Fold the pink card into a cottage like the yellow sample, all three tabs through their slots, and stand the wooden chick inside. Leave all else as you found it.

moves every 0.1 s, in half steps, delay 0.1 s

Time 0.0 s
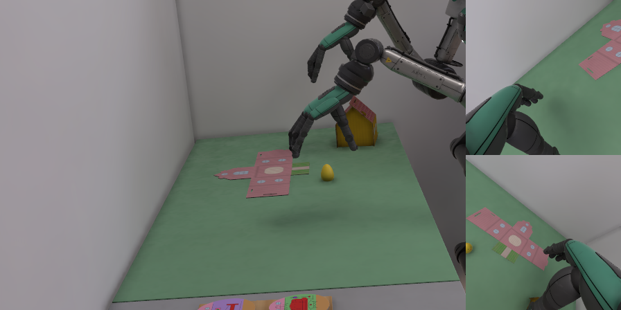C516 R556598742501600500400501510096t515488623i521606624m504606625r487607622l472604602e625612771 L536615638501600500599499489096t515512623i521394624m504394625r487393622l472396602e633599609

hold
B500503499
B499509498
B497519495
B496528493
B495537491
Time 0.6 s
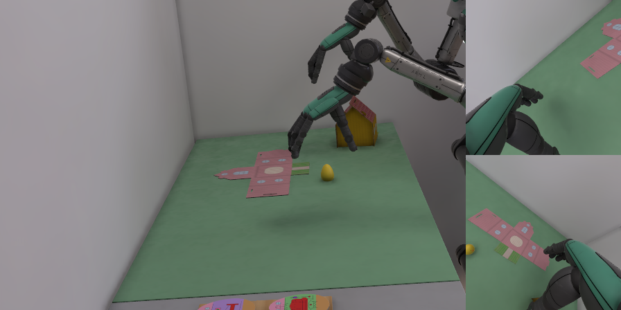C516 R556598739501600500401501511096t515488623i521606624m504606625r487607622l472604602e626612767 L535615635501600500599499488096t515512623i521394624m504394625r487393622l472396602e632599606

R501498493 B495543490
B494548488
B494551487
B494552486
B494551487
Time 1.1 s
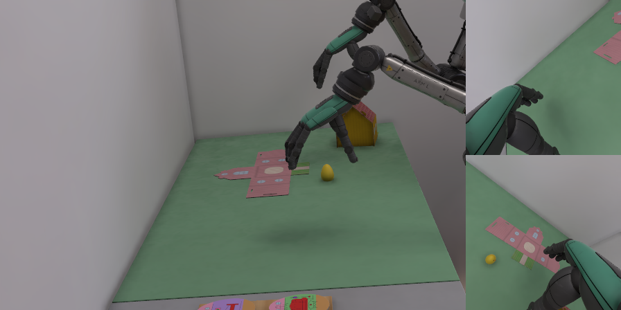C516 R557598719501600500401501515096t515488623i521606624m504606625r487607622l472604602e628612747 L532615616501600500599499485096t515512623i521394624m504394625r487393622l472396602e628599585

B494548488
B494543489
B495536491
B497528493
B498519495
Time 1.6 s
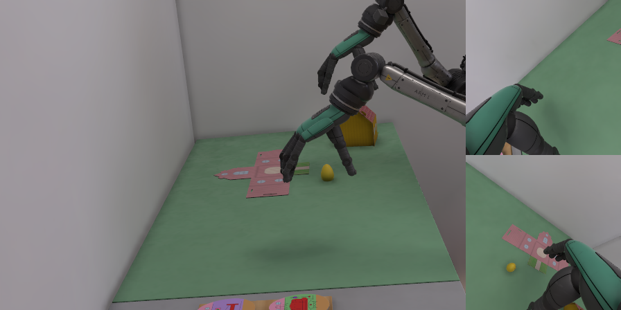C516 R558598699501600500402501519096t515488623i521606624m504606625r487607622l472604602e630612722 L529615597501600501598499481096t515512623i521394624m504394625r487393622l472396602e623599560

hold
hold
hold
hold
hold
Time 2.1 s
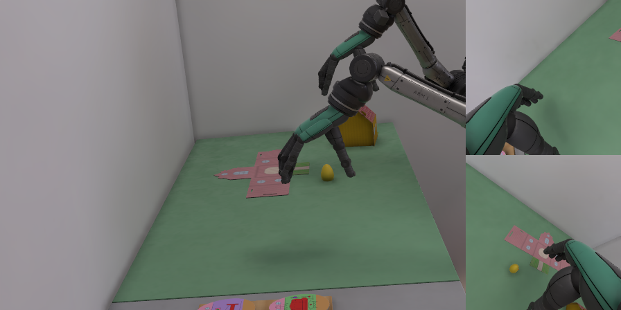C516 R558598698501600500402501519096t515488623i521606624m504606625r487607622l472604602e630612720 L528615597501600500598499480096t515512623i521394624m504394625r487393622l472396602e622599558

hold
hold
Li499500500m500513500r500505501
Li496500500m500539491r500528499l501515506
Li495500500m501556468r501559478l505546502
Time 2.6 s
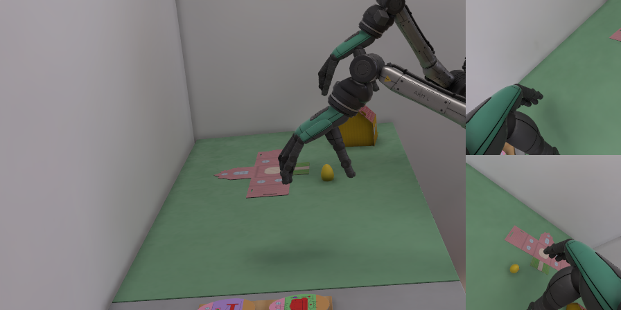C516 R558598698501600500402501519096t515488623i521606624m504606625r487607622l472604602e630612720 L528615597501600500598499480096t515512623i520394624m504403625r487397622l472396603e622599558

Li496500500m502544454r502557452l507562477
Lm502520462r503531449l505545454
Lr501507469l502516461
Lm500501494l500500480
hold
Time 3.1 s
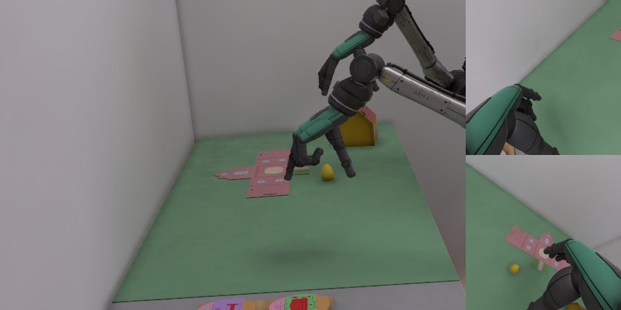C516 R558598698501600500402501519096t515488623i521606624m504606625r487607622l472604602e630612720 L528615597501600500598499480072t515512623i516395624m506456575r490460567l478461563e622599558

Lr500500499
Ri498500500m500487500r500495501 Ll501500498
Ri496500500m500461491r500472499l501485506
Ri495500500m501444468r501440477l505454502
Rm502456454r502443452l507438477
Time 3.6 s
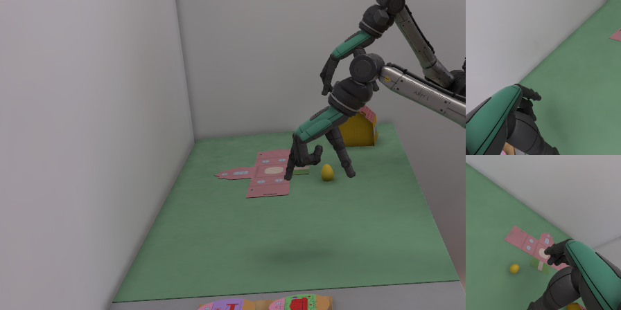C516 R558598698501600500402501519088t515488623i518605624m504576620r486585622l473594607e630612720 L528615597501600500598499480072t515512623i516395624m506457575r490460566l479461560e622599558

Ri498500500m502480462r506470449l506455454
Rm501495481r502494471l504484459
Rr500500490
Rr500500497l501500495
R493500512500496500500t500504501i500496501m500500499l501501498e498496519 L495496513500504500500t500496501i499509501
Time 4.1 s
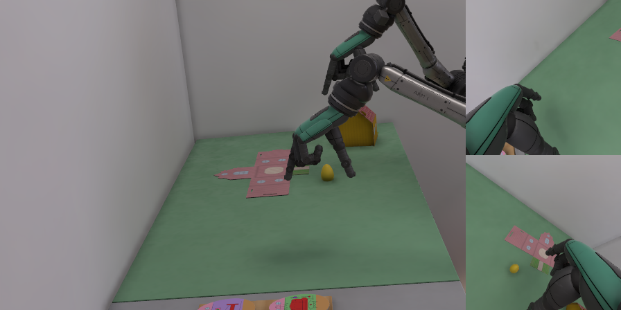C516 R558598698501600500402501519072t515488623i515605624m506543575r491540568l478538561e630612720 L528615597501600500598499480072t515512623i516395624m506457575r490460566l479461560e622599558

R471502542500484500500t500510502i500490502e492488563 L479486545500510500500t500490501i499515501
R452506573501474502500t500512501i500488501e491476604 L465476576501518502500t500489501i500515496
R442506589499470503500t500511499i500487495e494470611 L457470593501522502500t500489500i500513489
R442504589499470503500t500510495i500489491e499472582 L456470595501522502500t500490495i501512484
R443502586499468503500t499510489i500489484 L458472590501522502500t500488488i501510488
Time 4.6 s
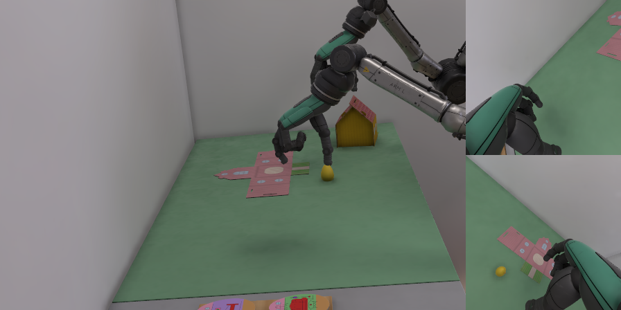C516 R549599712500600500400500502048t515502624i515588623m506543574r490540566l479539560e628608736 L521611612500600501595500468046t515498624i515417617m506457575r490460566l479461560e611598563

R444504584499468503500t501511484i501489487 L459476587502522504500t501488484i501503494
R443504586499468503500t501510487i500497492 L458480590502522504500t500490487i500502498
R443504586499470503500t500505493i500497498 L457484593504522503500t499496498i500504499m500500499
R444504588499470503500t500503498 L456488595503522501500t499502500i500501500
R445506585499470503500i501495499r500500499l500500499 L457490593502522504500t500500499i500501500
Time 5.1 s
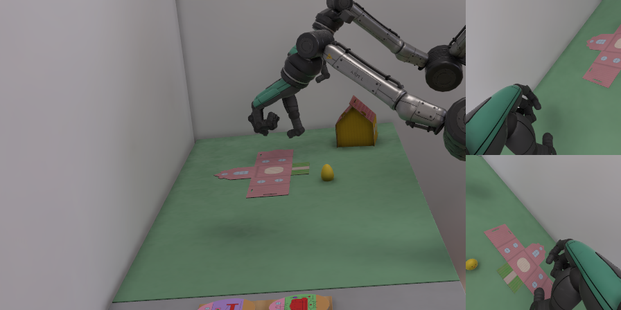C516 R533600736498600499404498472027t516517607i516576608m506543574r490540566l479539560e625600749 L510605638499600502586501448028t515484610i516426607m506457574r490460566l479461560e591595580

R445504585501470502500i500499500 L457490593502522504500t501494497i501506498m500500499r500499498l500500499
R445502585501470502500i500501500 L457492593502522504500t500501499i500499500m500500501r500499500l501500500
R443502586499470503500 L457492593502522504500t501499499m500500501
R444504584499470503500l500500501 L458492590502522504500r500500501
R447504580501472502500 L459492587501520502500t500499499
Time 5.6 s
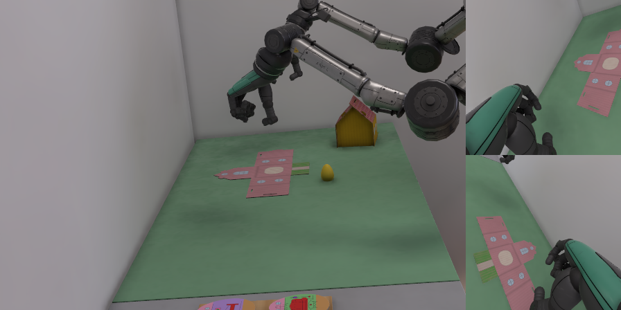C516 R521600755497600497413496450026t516518607i516575607m506543574r491540566l479539559e616589754 L500603659498600502575503434026t516482607i516425607m506457574r490459566l479461560e581590594

R454504572502474504500 L460492585501520502500
R472502544501484502500 L460490585504520503500e466444564
R490502516 L463492581504520503500e470438563
L476494553
R503500501503500501500 L490498522501504502500
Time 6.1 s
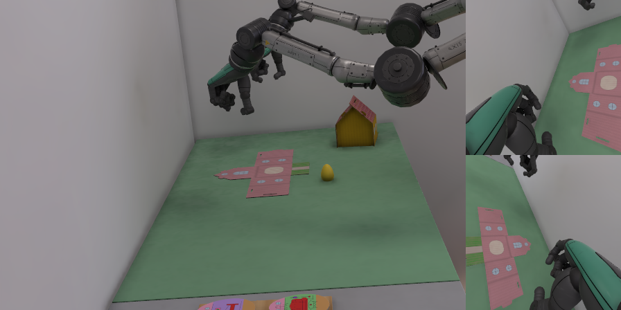C516 R513601767496600496422495438026t516518607i516575607m506543574r491540566l479539560e606572755 L490602681498600504562504422026t516481606i516425607m506456575r490460566l479461560e572576611

R502498499
hold
hold
Le498496490
L500498500e492484477
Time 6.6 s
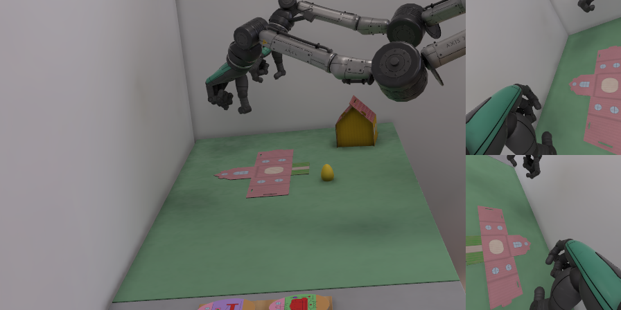C516 R513601767496600497422495438026t516518607i516575607m506543574r491540566l479539560e606573755 L490601682497600504562505422026t516481606i516425607m506456575r490460566l479461560e572574614

Le488474470
L500498500e487468468
Le490464469
Le490464474
Le492464477
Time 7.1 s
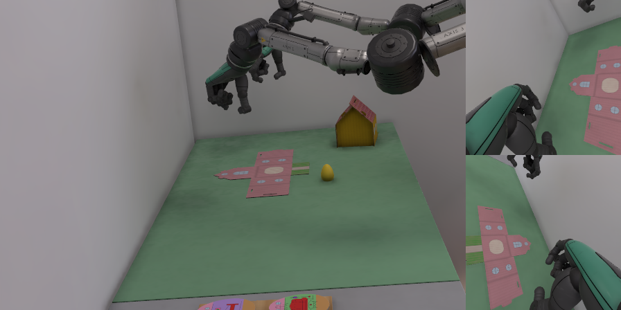C516 R513601767496600497422495438026t516518607i516575607m506543574r491540566l479539560e606573755 L490601682497600504562505422026t516481606i516425607m506456575r490460566l479461560e569568608

Le492464479
Le492460484
Le495460485
hold
Le498488496
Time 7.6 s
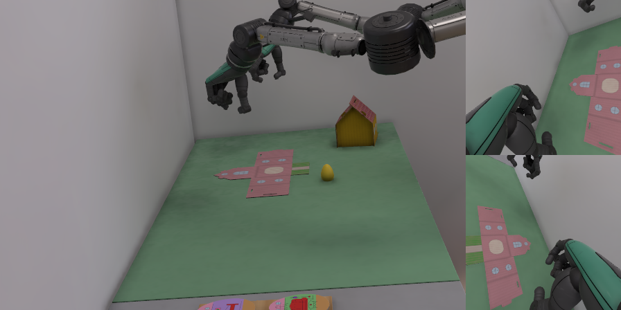C516 R513601767496600497422495438026t516518607i516575607m506543574r491540566l479539560e606573755 L490601682497600504562505422026t516481606i516425607m506456575r490460566l479461560e567558603

hold
hold
hold
hold
Re505496511
Re513488523
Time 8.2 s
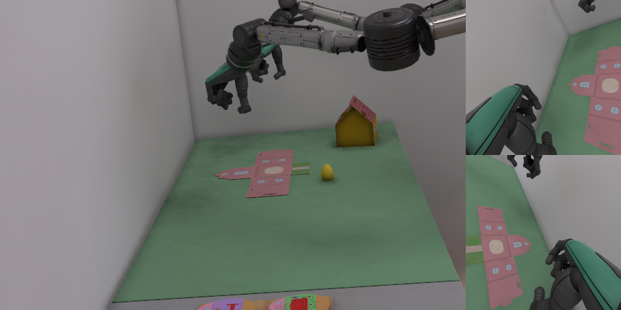C516 R513601767496600497422495438026t516518607i516575607m506543574r491540566l479539560e606573755 L490601682497600504562505422026t516481606i516425607m506456575r490460566l479461560e567557603

Re517482532
Re517478532
R502502499e516476530
Re515474526
Re512472525
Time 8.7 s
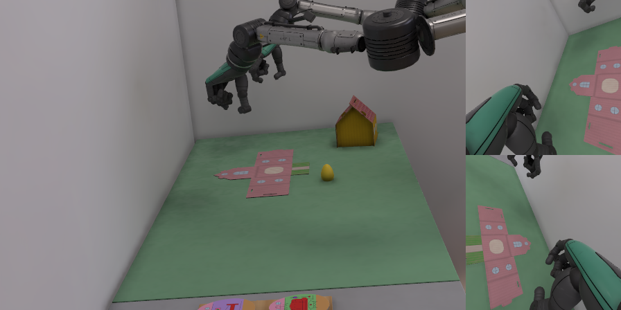C516 R513601767496600498421495438026t516518607i516575607m506543574r491540566l479539560e611567763 L490601682497600504562505422026t516481606i516425607m506456575r490460566l479461560e567557603

R503500501e509472524
Re510470522
R500500500e508468516
R500500500e504468514
R502502499e504470514 L502500499
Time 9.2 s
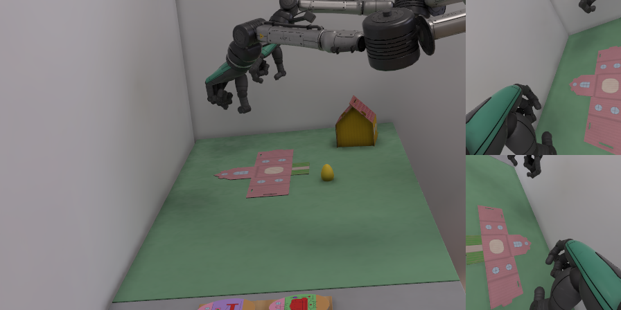C516 R513601767496600497421495438026t516518607i516575607m506543574r491540566l479539560e613559768 L490601682497600504562505422026t516481606i516425607m506456575r490460566l479461560e567557603

Re506468513
Re502464510
R501498502e501466506
R503500501e498468505
Re499468503
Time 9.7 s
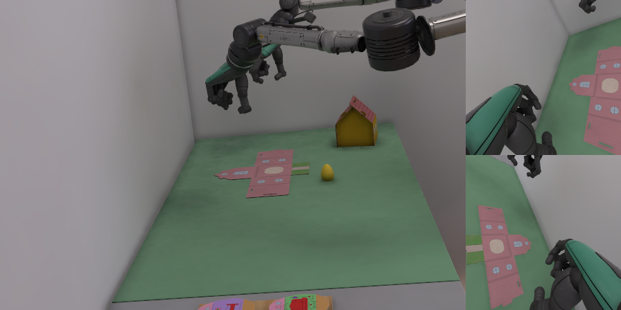C516 R513601767496600497421495438026t516518607i516575607m506543574r491540566l479539560e614553770 L490601682497600504562505422026t516481606i516425607m506456575r490460566l479461560e567557603

Re498464501
Re495466498
R503500501499500498500e493470494
Re492470493
hold
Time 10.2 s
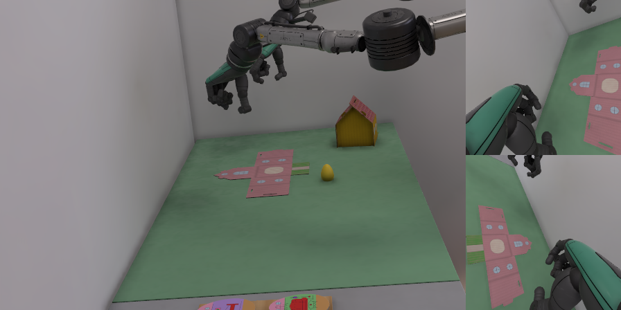C516 R513601767496600497421495439026t516518607i516575607m506543574r491540566l479539560e613544770 L490601682497600504562505422026t516481606i516425607m506456575r490460566l479461560e567557603

hold
hold
R501498502
L500498500
Re501496502 Le497504495
L500496500
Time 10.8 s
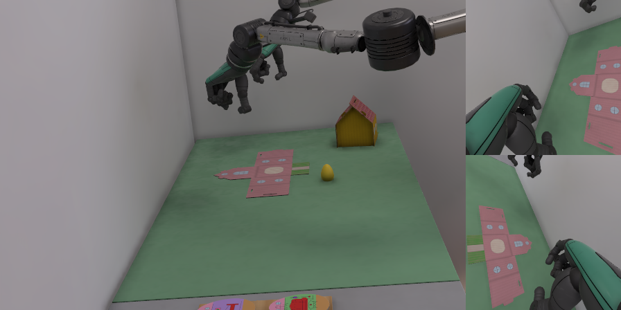C516 R513601767496600497421495439026t516518607i516575607m506543574r491540566l479539560e613542769 L490601682497600504562505422026t516481606i516425607m506456575r490460566l479461560e566557602

Re503506507 Le494514492
Re504510509 L500492500e493514490
R503500501e505518511 L502502499500500500500e491522491
Re505514511 L500494500e491518491
Re505516511 Le489520492
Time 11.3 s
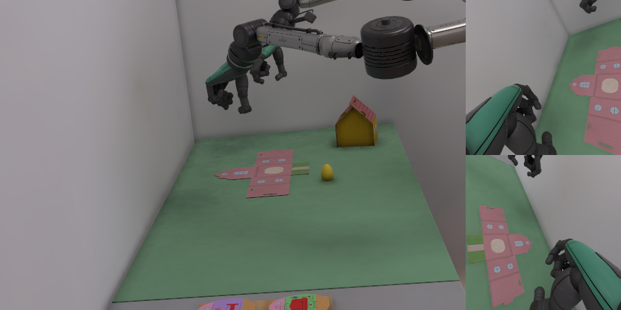C516 R513601767496600497421495438026t516518607i516575607m506543574r491540566l479539560e613544771 L490601682497600504562505422026t516481606i516425607m506457575r490460566l479461560e564561600

Re505520511 Le489524490
R500496500e504524514 L502496499e487526491
Re503526512 Le487528491
Re503526512 Le486530493
Re503526512 Le486530493
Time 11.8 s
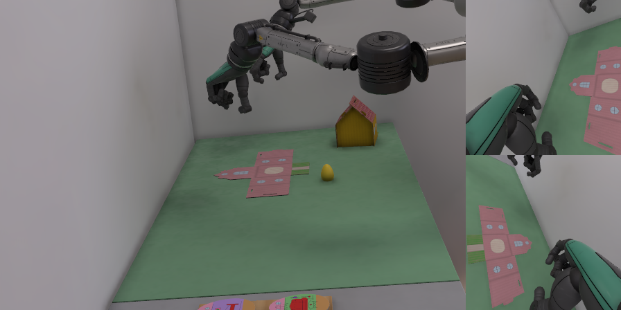C516 R513601767496600497421495438026t516518607i516575607m506543574r491540566l479539560e614550774 L490601682496600504562505422026t516481606i516425607m506457575r490460566l479461560e561568598

Re503528512 Le484530494
Re502532510 L500496500e484532494
R500498500500500500500e501534511 Le483532497
Re500534509 Le483532497
Re500536509 Le483534497
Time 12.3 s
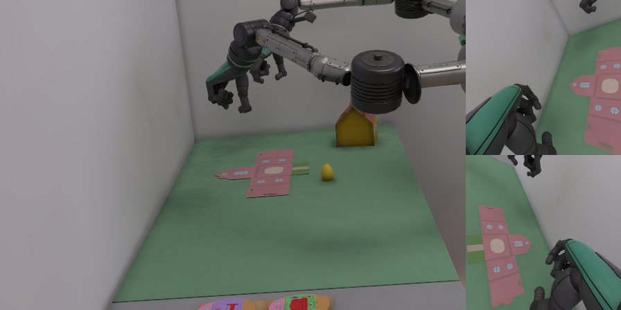C516 R513601767496600497422495438026t516518607i516575607m506543574r491540566l479539560e615557777 L490601682497600504562505422026t516481606i516425607m506457575r490460566l479461560e558574597

Re497538508 L502498499e481536498
R500498500e494540507 L502498499e482536500
Re494538507 Le483534501
R500500500e494534505 Le483530501
Re495530503 L502500499e486526502
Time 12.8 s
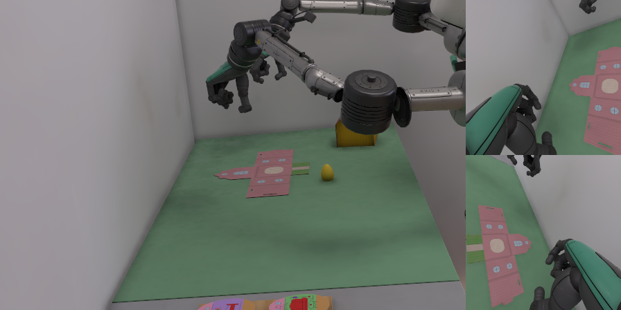C516 R513601767496600497422495438026t516518607i516575607m506543574r491540566l479539560e614566779 L490601682496600504562505422026t516481606i516425607m506457575r490460566l479461560e553583597

Re495528503 Le487524501
Re495522503 L500500500e490518502
R500502500e495520503 Le491518504
R500502500e496516502 Le493514503
Re498512501 L500502500
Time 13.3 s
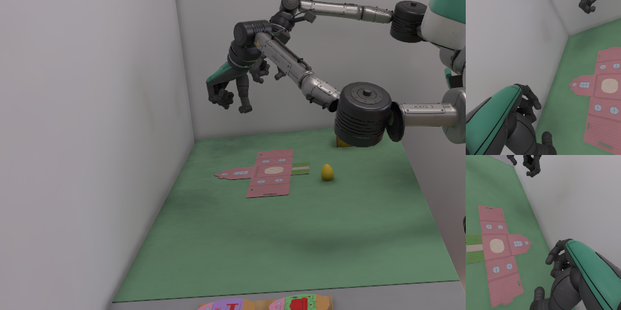C516 R513601767496600497422495438026t516518607i516575607m506543574r491540566l479539560e613574779 L490601682496600504562506422026t516481606i516425607m506457575r490460566l479461560e550589598

R500504500
hold
hold
R502502499
hold
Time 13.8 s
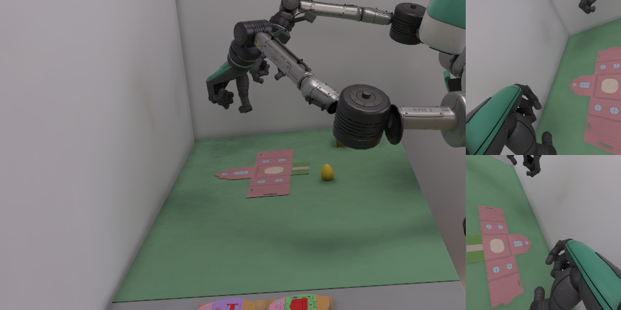C516 R513601767496600497422495438026t516518607i516575607m506543574r491540566l479539560e612574779 L490601682496600504562505422026t516481606i516425607m506457575r490460566l479461560e550590598

hold
R489542505 L503544501
R478582510 L503586501
R471610514 L502616499
R468608513 L502614499
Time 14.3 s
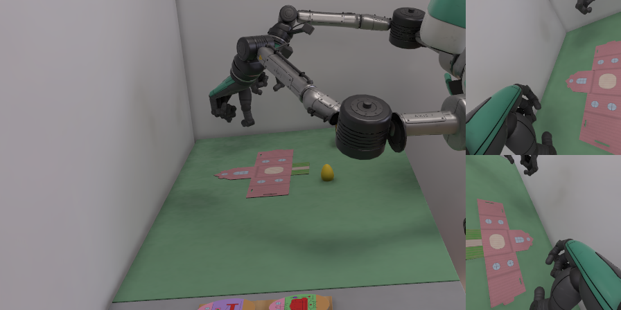C516 R510611768496600497422495438026t516518607i516575607m506543574r491540566l479539560e611577780 L490612682496600504562505422026t516481606i516425607m506457575r490460566l479461560e549594596

R470606512e477534498 L504612500e506548475
R472604511e472532493 L504608500e508544479
R475602512e472536491 L504608500e508544483
R475598512e471542489 L504604500e507544488
R479584508e473538490 L504588500
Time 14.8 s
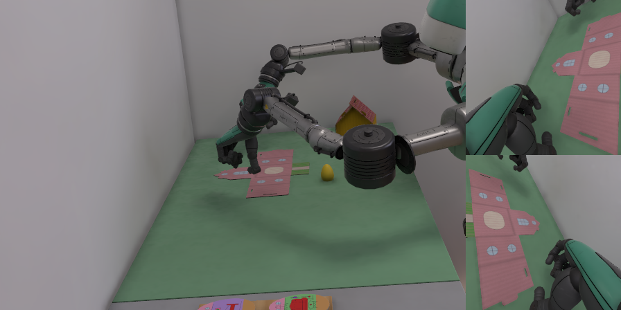C516 R503638772496600497421495438026t516518607i516575607m506543574r491540566l479539560e605587779 L491640682497600504562505422026t516481606i516425607m506457575r490460566l479461560e551607590

R485566505501498502500e478530490 L502570499
R495548503e487520495 L502548499
R498532501 L502534499
R500516500 L502518499
R500506500
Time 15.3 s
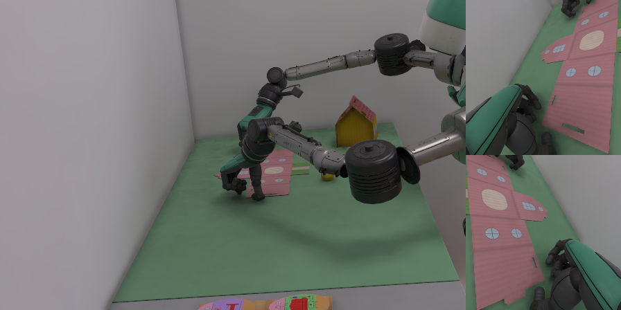C516 R500652773496600497422495438026t516518607i516575607m506543574r491540566l479539560e600594777 L492653682496600504562506422026t516481606i516425607m506457575r490460566l479461560e552614589

hold
hold
R500506500 Lt501501501
R500508500
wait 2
R496506495 L499506507
R494504492 L500506513
R495504489 L499506516
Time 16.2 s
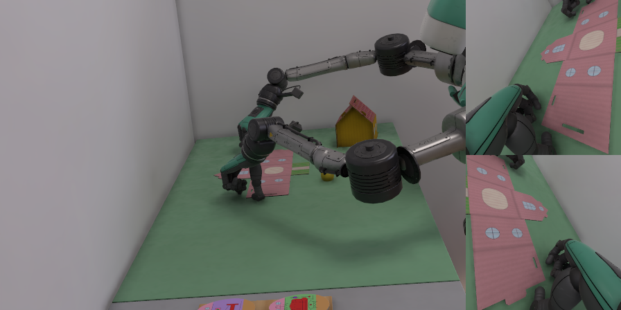C516 R500652773496600498422495438026t516519606i516575607m506543574r491540566l479539560e600594777 L492653682497600504562505422026t516481606i516425607m506457575r490460566l479461560e552614589

R498504490 L500506513t502501501
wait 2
R498504496 L500504504
R498502496 Lt504500500
R498500496t502501500 L500502504t504499500
hold
R498498496t503501500 L503500505
L503498505
